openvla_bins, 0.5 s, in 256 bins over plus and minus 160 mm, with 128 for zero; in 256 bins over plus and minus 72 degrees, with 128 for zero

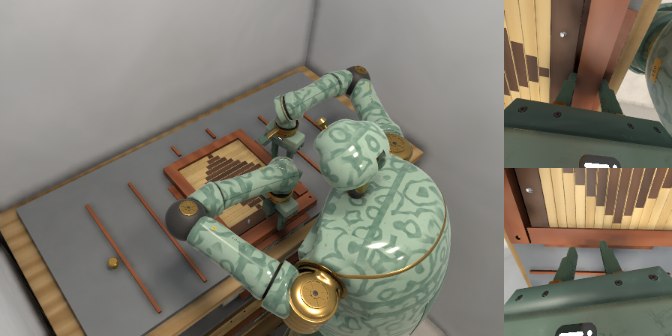R 91 -30 1403, -5 65 76, -80 -48 36, 39. L 67 150 1309, -5 65 76, 63 61 -48, 38. Base. Camera 1137, 5 -65 -76

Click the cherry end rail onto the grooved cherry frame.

128 128 128 128 128 128 91 128 130 130 128 128 128 124 128 128 128
